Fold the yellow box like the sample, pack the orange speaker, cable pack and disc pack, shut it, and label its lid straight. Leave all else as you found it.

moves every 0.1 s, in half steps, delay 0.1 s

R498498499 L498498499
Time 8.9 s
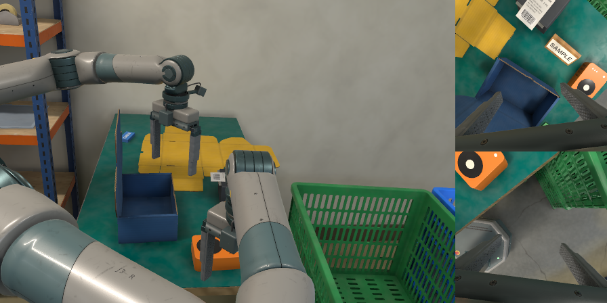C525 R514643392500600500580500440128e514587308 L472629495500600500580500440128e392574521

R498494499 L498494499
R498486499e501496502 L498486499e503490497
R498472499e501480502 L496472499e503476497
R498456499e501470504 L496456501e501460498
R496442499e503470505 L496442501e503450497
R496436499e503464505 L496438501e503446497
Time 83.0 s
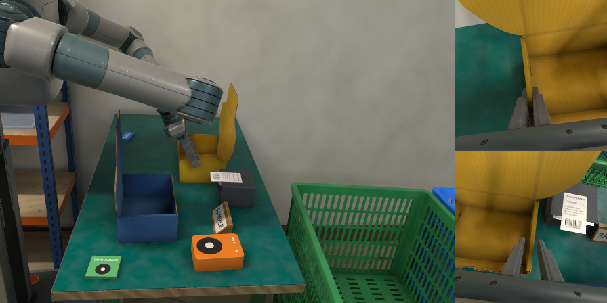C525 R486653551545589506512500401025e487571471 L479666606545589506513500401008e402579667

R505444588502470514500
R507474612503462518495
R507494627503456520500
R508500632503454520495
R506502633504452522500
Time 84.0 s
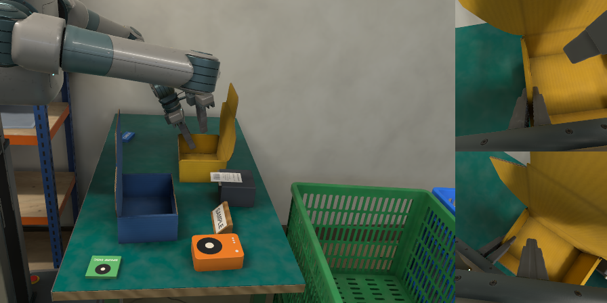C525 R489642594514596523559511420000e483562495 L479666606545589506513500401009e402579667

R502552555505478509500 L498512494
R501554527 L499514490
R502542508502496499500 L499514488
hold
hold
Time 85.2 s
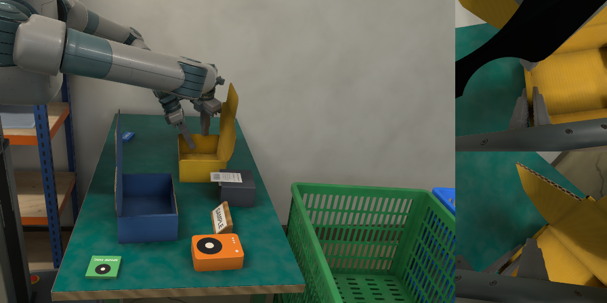C525 R490651607503596527569517430000e477569506 L479666606545589506513500401009e402579667

R501550489
R501556489
R501554489
R501556489 L499512488
hold
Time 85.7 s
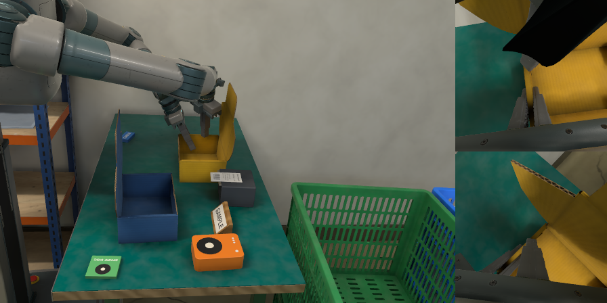C525 R490653606503596529569519430000e477571505 L479667606545589507513501401009e402580667

hold
hold
R501554489
R500540492 L499510490
R500524494 L500508492
R499512496 L498508494
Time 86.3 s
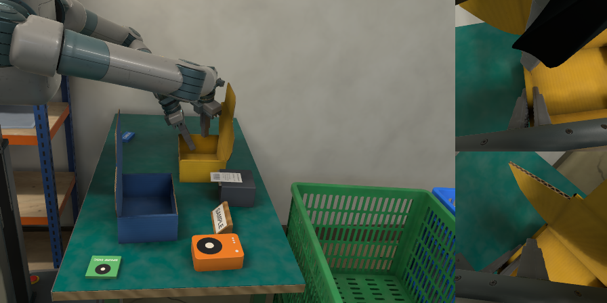C525 R490653606503595530569519431000e477571504 L479667606545589507513501401009e402580667

R499500498 L499506496
R499498498 Le504496499
hold
hold
hold
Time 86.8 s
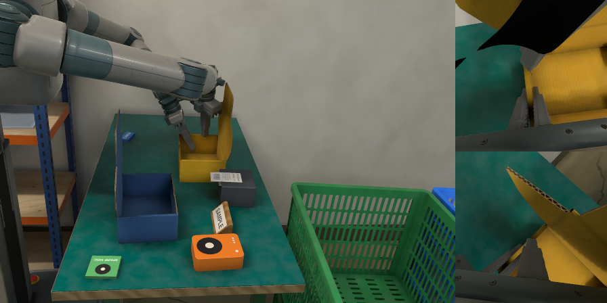C525 R490652606503596527569517430000e477570505 L479667606546589506513500401009e402579667

hold
R499492498 L499502496500500500519
R499484498 L498498499
R499478498
R497476497
hold
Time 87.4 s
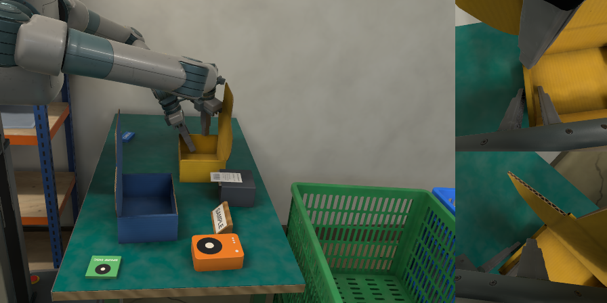C525 R490651606503596526569517430000e477568505 L479668606546589506513500401028e402579667

R497490497
L499498498
hold
hold
hold
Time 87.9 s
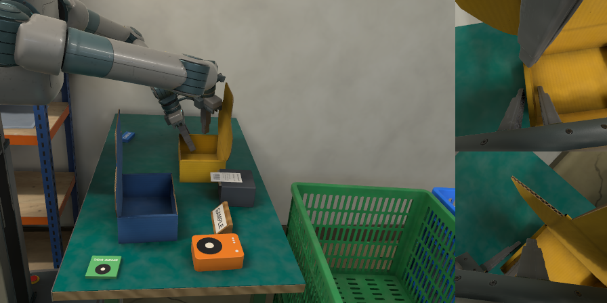C525 R490649606503596526569517430000e477567505 L479667606546589506513500401028e402579667

hold
hold
R497498497
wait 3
R497494497 L498494499
R497482497e497496503 L498482499e504484499
R497466497e497478503 L499464498e504468499
R499446496e497460503 L499446496e504450499
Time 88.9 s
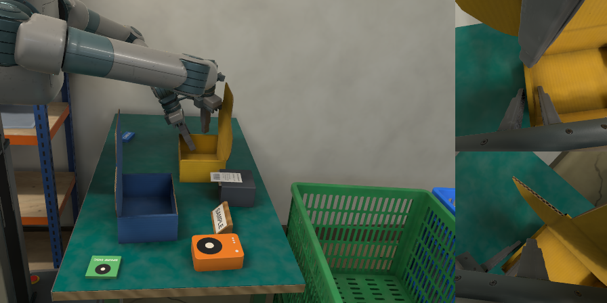C525 R490647606503596526569517430000e478567505 L479666606545589506513500401028e402578667

R497434497e497444505 L499434496e502442499
R497430497e497440505 L497430497e502438499
R498434499e497440505 L498434499e502438499
R499440498e497444505 L498440499e502442499
R499444498e495448505 L499446498e502446499
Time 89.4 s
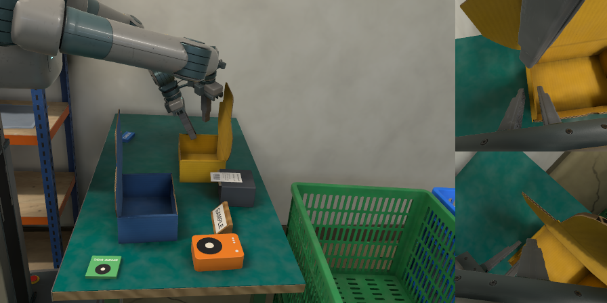C525 R490635606503596526569517430000e478556505 L479653606546589506513500401028e402567668

R499448498e495450505 L499448498e501448498
R497456497e493456506 L499458498e503452495
R497472497 L498472499
hold
hold
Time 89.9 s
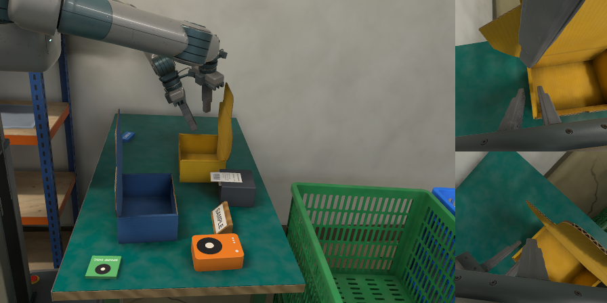C525 R490627606503596526569517430000e477546505 L479645606546589506513500401028e402557667

hold
R501500467498504501500 L500474500501504502500
R505504432496506501510 L502454506503510503500
R512510391496512501507 L502448516506522507500
R516512365495514503500 L504460524507534511503
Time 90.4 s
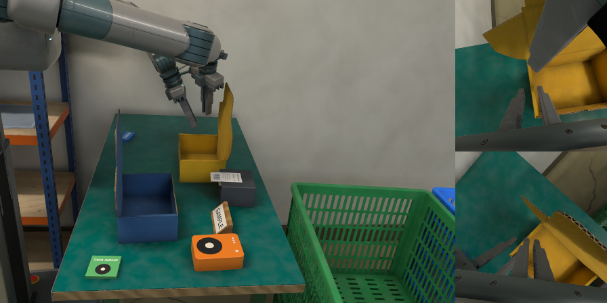C525 R490627601504597525568516428010e479546502 L479641607545589505510501401028e402555668

R516516351493516504505 L504472532509542512500
R517516346493516504517 L506476538509546512503
R515516345493516504500 L506478538509548512500
R515516345493516504510 L505478540509548512503
R514516343491516505500 L504478538510548514500
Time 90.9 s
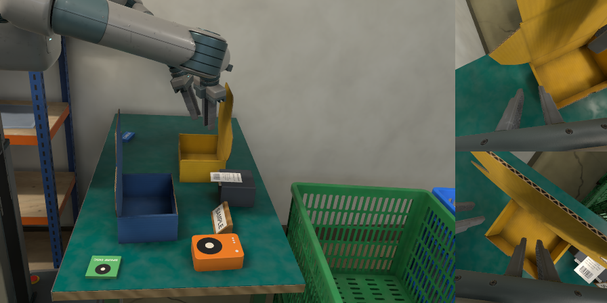C525 R494631572504598521559514421031e487546477 L481636614538593499481507402036e400545672

R516516345491516505510 L506478538510548514500e506458507
R516516345491516505500 L506478538510548514500e511460503
R516516345493516504510 L506478540510548514505e511460503
R515518345493516504500 L505480540510548514500
R515518345493516504509 L505478542509548512503
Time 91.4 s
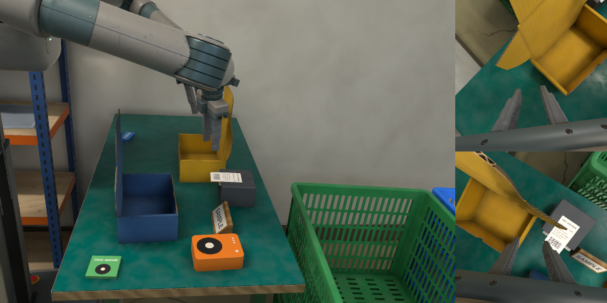C525 R497634541504599516549512414051e489545451 L482632622528596494449509414041e400537674

R515516345491516505500 L503478541509548512500
R516516345491516505510 L503478543509548512503
R515516345493516504500 L503478541510548514500
R515516345492516502510 L505480542512548513503
R515518345492516502500 L505478542512548513500
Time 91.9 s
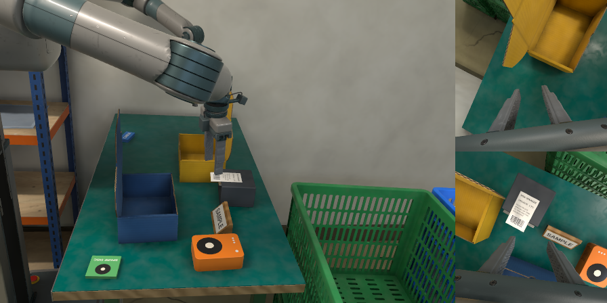C525 R500638511503599510539508408080e484544426 L483629631517598493423508436050e401532674

R515518345492516502510 L505478542512548513500
R515518345491516505500 L505478542510550514500
R515516347491516505510 L505478542510550514505
R517516346493516504500e455484415 L508480545509548512500e533484485
R516520349492516502509 L515482550509546512503
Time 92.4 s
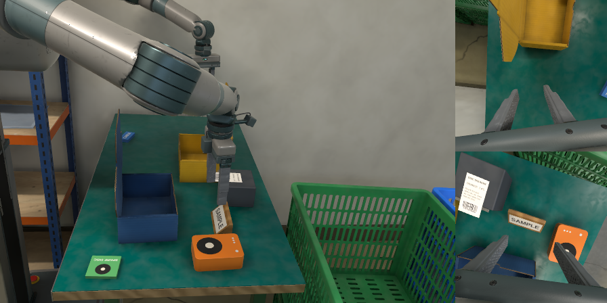C525 R503642480501600505529504404100e475543405 L485625640505600496406504467055e405529672

R514536360492516502500 L536490559508536508500
R511554377492514502513 L559498565506526507500
R508568415 L567506565
R506568451 L562508554
R501550479 L542506534
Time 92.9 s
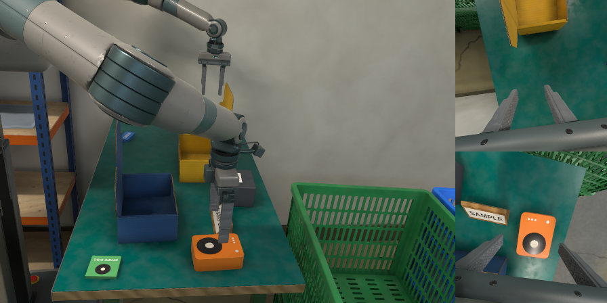C525 R506651456500600501520501402122e466542392 L494624652499600499401499487058e414528668

L519502518502500499503
hold
hold
hold
hold
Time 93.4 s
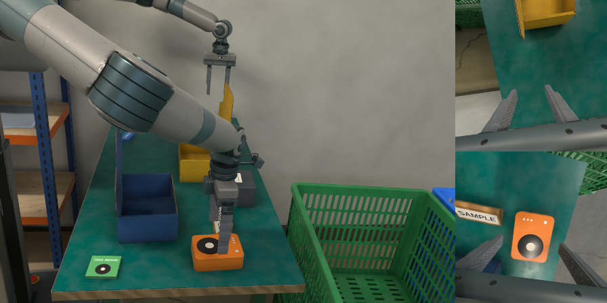C525 R506656454500600500519500402122e466545392 L498625655499600500401499487061e418529666

hold
hold
hold
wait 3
R501498502
hold
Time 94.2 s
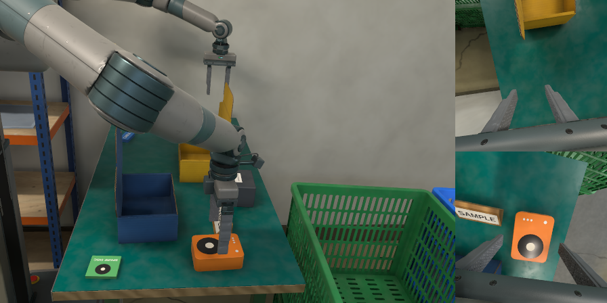C525 R506656454500600500519500402122e466545392 L498625655499600500401499487061e418529666

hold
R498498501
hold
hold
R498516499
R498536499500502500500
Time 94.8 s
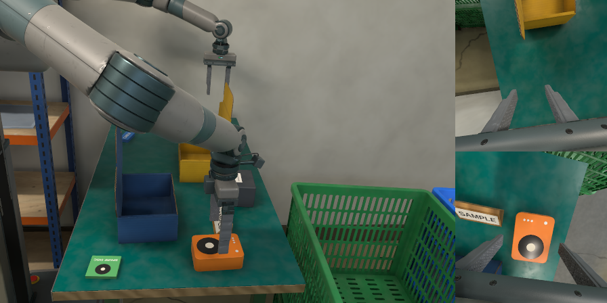C525 R507656454500600500519500402122e466546392 L498625655499600500401499487061e418529666

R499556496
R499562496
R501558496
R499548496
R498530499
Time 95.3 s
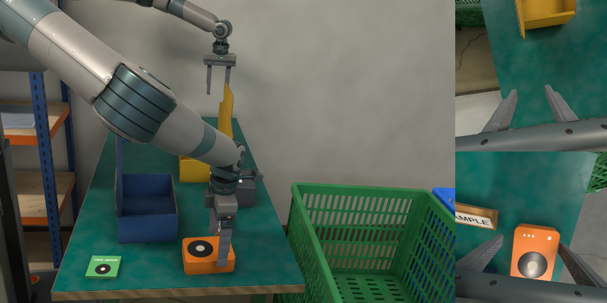C525 R507667454500600500519500402122e466551395 L498625655499600500401499487061e418529666

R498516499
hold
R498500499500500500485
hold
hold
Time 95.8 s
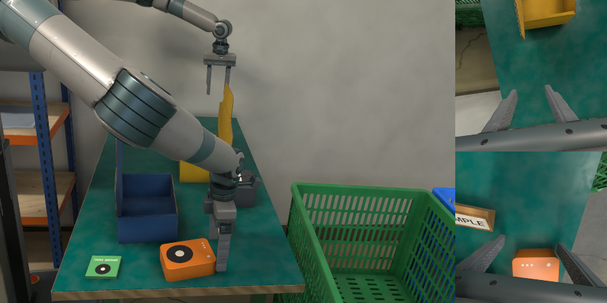C525 R507670454500600500519500402107e466553396 L498625655499600500401499487061e418529666

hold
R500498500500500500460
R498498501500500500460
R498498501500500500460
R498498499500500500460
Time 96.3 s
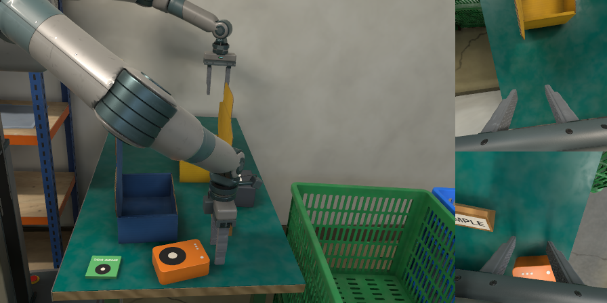C525 R507670454500600500519500402065e467553397 L498625655499600500401499487061e418529666

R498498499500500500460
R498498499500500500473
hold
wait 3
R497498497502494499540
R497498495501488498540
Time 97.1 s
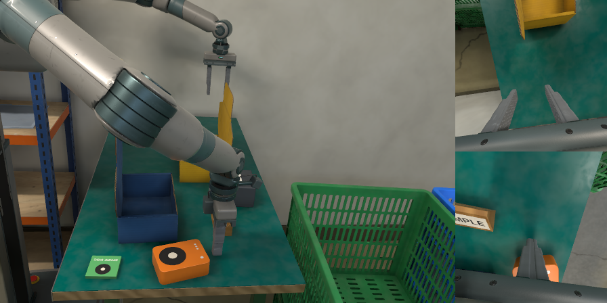C525 R507670454499600500519500402000e467553396 L498625655499600500401499487061e418529666

R496496493499484498540
R496496493499482498540e505492503
R496496493500482500540
R494496493500482500540
R494498493500482500540
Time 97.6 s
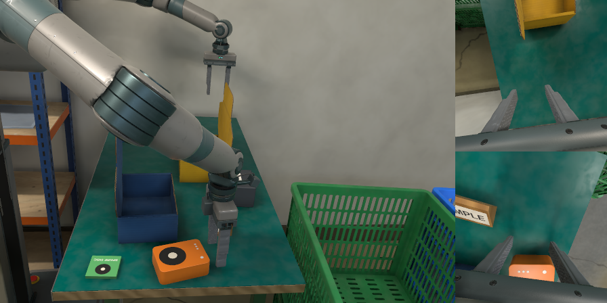C525 R506669453500600500528500404080e466552396 L498625655499600500401499487061e418529666

R492498492500482500515
R480498487500486500500
R462498483
R444498476
R430500471
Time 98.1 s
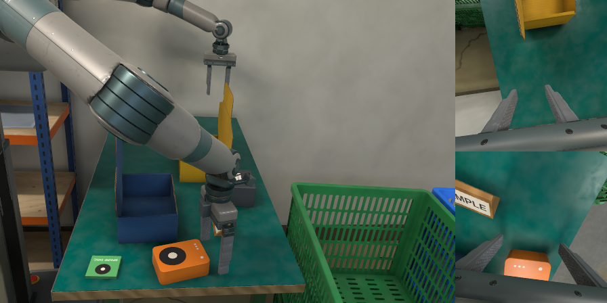C525 R504669451500600500538500408123e465551394 L498625655499600500401499487061e418529666

R423500467
R421502467
R426502470
R437500473
R458500482
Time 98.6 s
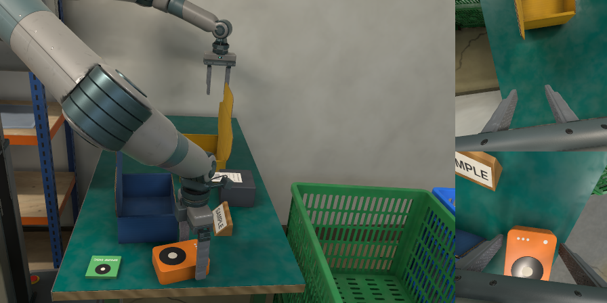C525 R490670445500600500539500408123e458550385 L498625655499600500401499487061e418529666

R477498492
hold
R496498499500500500485
hold
hold
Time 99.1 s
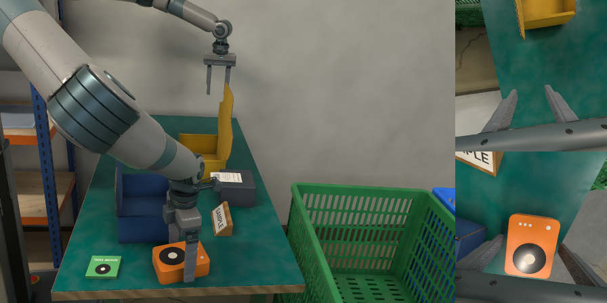C525 R484670443500600500539500408108e455550382 L498625655499600500401499487061e418529666

hold
R498498501500500500460
R498498501500500500460
R500498500500500500490
R500498500500500500490
R500498500500500500490
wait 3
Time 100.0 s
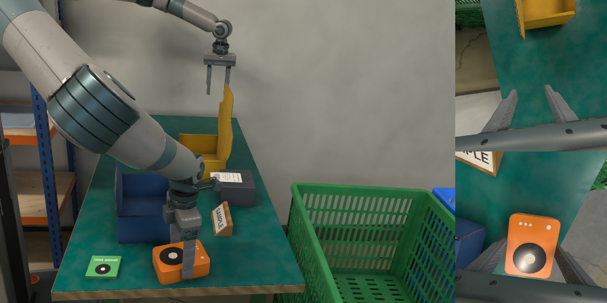C525 R484670443500600500539500408095e455550382 L498625655499600500401499487061e418529666

hold
R498470501
R496438501
R499402513e497452480
R497382528e505446486
R500378554500504500500e520454505 L496498501
R498386579e538464527
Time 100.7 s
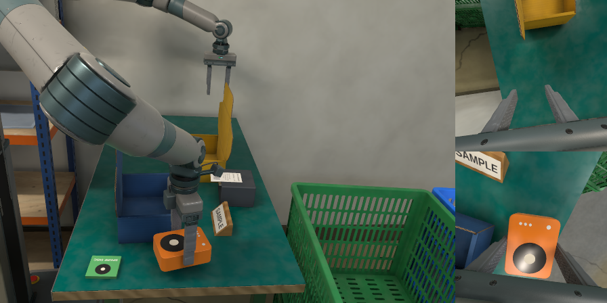C525 R485658444501600500538500408095e454544379 L498625655499600500401499487061e418529666

R500400599500506500500
R503410613500506500500
R502418617500508500500
R501420620500508500500
R501420620500508500500
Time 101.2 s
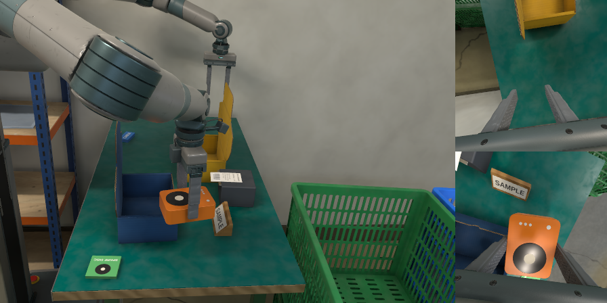C525 R485638463501600500535500406095e463539387 L498625655499600500401499487061e418529666

R501420622e571478595
R502424624500506500500e570474601
R502430626502508499500
R502442630501508502500
R501452634502508501500
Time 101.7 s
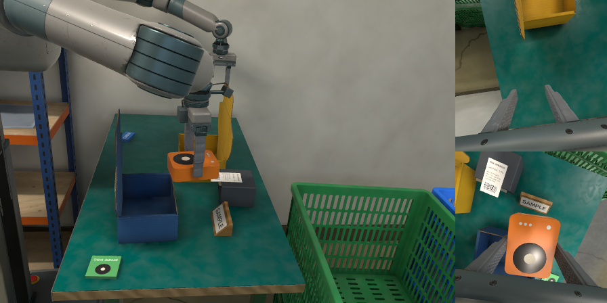C525 R486623488501600500530499405095e477535406 L498625655499600500401499487061e418529666

R502468638500508500500
R502482640502508499500
R502498640502508499500
R502514640502508499500
R502528638502508499500e517526642
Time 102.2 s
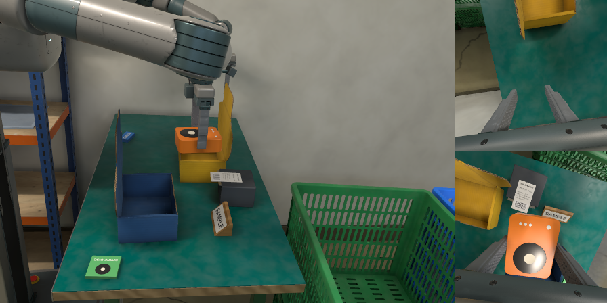C525 R488617515500600500524500403095e488535432 L498625655499600500401499487061e418529666

R503540636501508498500
R502548632501508498500
R503554629501508498500
R503556628501508498500
R503556628502508499500
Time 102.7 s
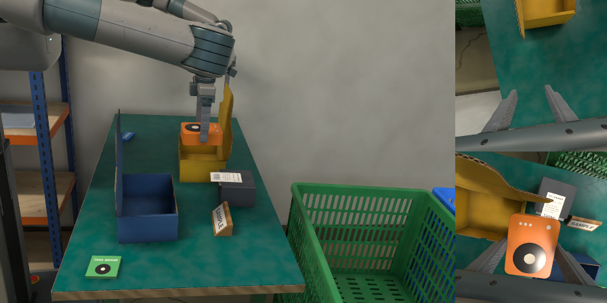C525 R489625543500600500519500402095e490541459 L498625655499600500401499487061e418529666

R502556626502508499500
R503558619
R502562593501506498500
R502562562
R501546529
